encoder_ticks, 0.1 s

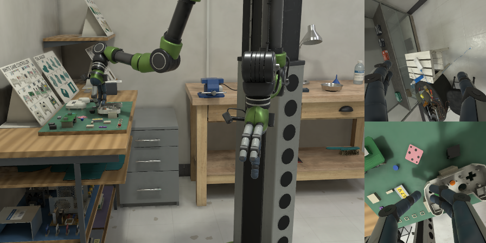R joints 61 16 83 40 -108 83, 365 -592 88, 0 0 -100, -69 -72 0, 16, tips 0 -17 146, 12 16 147, -12 16 147. L joints 43 -13 123 -1 -114 -1, 346 470 131, 43 40 -81, -60 -54 -59, 126, tips 0 75 145, 12 -74 147, -12 -74 147. Torso joints 751. Base. Camera 927 1157 474, -48 -84 -26, -87 50 -1
2740,2230,2997,2508,818,2994,16,0,-17,146,12,16,147,-12,16,147,2538,1905,3448,2040,748,2035,126,0,75,145,12,-74,147,-12,-74,147,751,0,0,2048

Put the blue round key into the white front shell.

2657,2291,2894,2498,841,2956,16,0,-17,146,12,16,147,-12,16,147,2538,1905,3448,2041,747,2035,126,0,75,145,12,-74,147,-12,-74,147,751,0,0,2048
